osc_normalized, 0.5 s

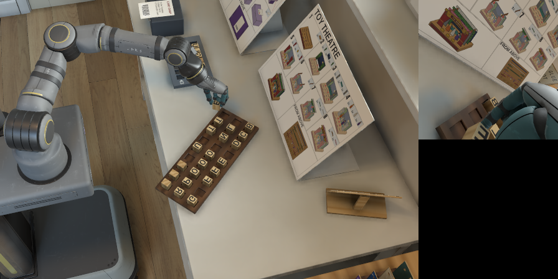R 578 57 68, 3 -8 -100, 83 -55 7, 9, tips 13 23 104, 13 53 105, 6 37 53. Base. Camera 290 -796 1255, 16 52 -84, 97 -26 3

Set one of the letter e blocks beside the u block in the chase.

[0.003, 0.713, -0.002, -0.106, -0.024, 0.326, 1.00, 0.000, 0.000, 0.000, 0.000, 0.000, 0.000, 0.000, 0.000, 0.000, 0.000, 0.000, 0.000]
